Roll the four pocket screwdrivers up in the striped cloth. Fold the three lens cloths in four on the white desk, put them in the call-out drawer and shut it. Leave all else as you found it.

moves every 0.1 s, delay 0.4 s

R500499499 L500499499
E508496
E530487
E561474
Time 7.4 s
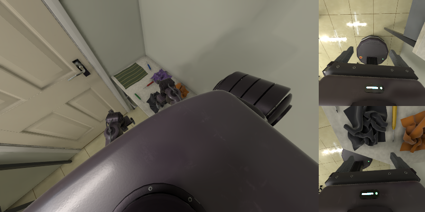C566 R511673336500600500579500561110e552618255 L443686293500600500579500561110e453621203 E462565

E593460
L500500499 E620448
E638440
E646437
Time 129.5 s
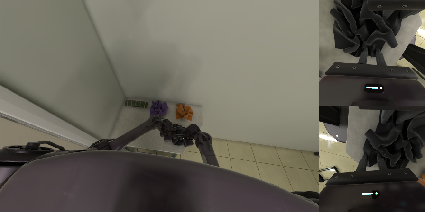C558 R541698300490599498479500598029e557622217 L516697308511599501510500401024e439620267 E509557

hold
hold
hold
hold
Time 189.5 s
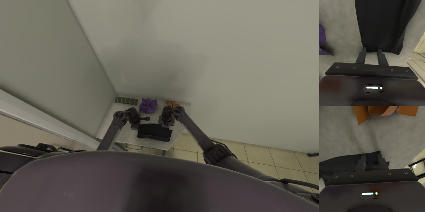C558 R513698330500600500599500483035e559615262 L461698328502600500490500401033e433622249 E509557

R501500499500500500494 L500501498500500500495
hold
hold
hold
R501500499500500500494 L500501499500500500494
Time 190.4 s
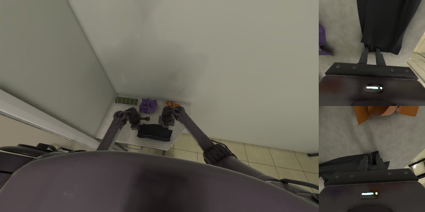C558 R513698330500600500599500484018e559615262 L461698328502600500489500401017e434622249 E509557

hold
hold
R501500499500500499497 L500501498501500500496
R501500499500500499497
hold
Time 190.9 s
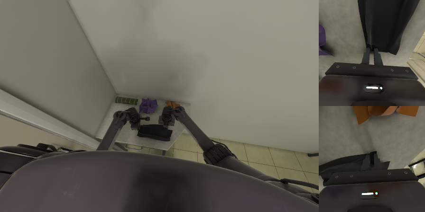C558 R514698330500600500599500484011e559615262 L461698328502600500489500401011e434622249 E509557

hold
L500501498499500501495
hold
hold
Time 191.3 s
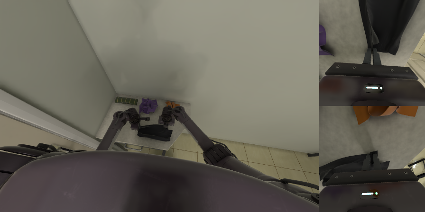C558 R514698330501600500599499484008e559615262 L461698328503600501489501401005e433622249 E509557

hold
hold
hold
hold
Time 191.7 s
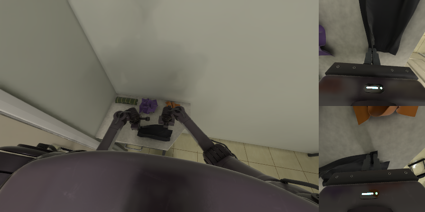C558 R514698330501600500599499484008e559615262 L461698328502600500489501401002e433622249 E509557

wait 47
R499496498 L500496498
R497486497 L501489497
R495478496500500501495 L502482497
R495476495500500501493 L502480496
R496477495 L502480496
R496477496 L502481497
R497482497 L501486498
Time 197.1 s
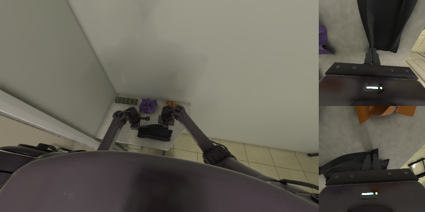C558 R513694329501600500599499484007e558616261 L461695327502600500489500401002e435622247 E509557

R499492498 L500493499
L500498499
hold
hold
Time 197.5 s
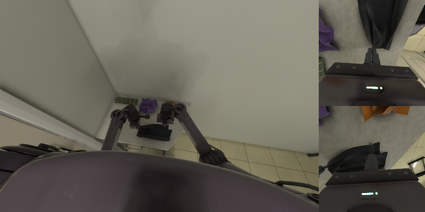C558 R511684327500600500599500484000e554617257 L461686327502600500489500401002e442623245 E509557

R500503500500500500513
R500507502500500500527
R500509503
R500510503500500500540
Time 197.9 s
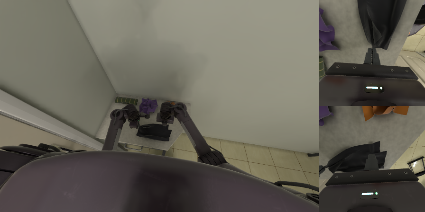C558 R510683327500600500599500484000e552618256 L461686326502600500489500401002e444623244 E509557

R500509503
R500509502501500500540
R499509502501500501528
R500510502
